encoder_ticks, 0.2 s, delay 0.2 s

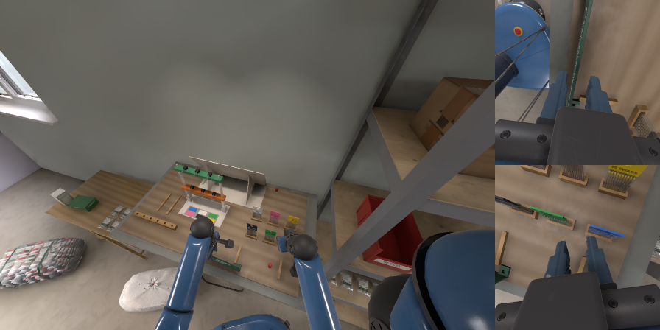R joints 2 -23 134 -1 -82 1, 387 -229 941, 48 -3 -88, -5 -100 1, 24. L joints -23 2 107 0 -109 81, 414 76 890, 0 0 -100, 85 -53 0, 27. Torso joints 743. Base. Head -12 44. Camera 110 -16 1673, 71 -14 -69, -20 -98 0
2070,1783,3574,2038,1111,2057,24,1789,2071,3265,2048,809,2968,27,743,0,0,2048,1917,2545

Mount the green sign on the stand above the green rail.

2070,1783,3574,2038,1112,2056,24,1789,2058,3181,2048,907,2968,27,743,0,0,2048,1917,2545
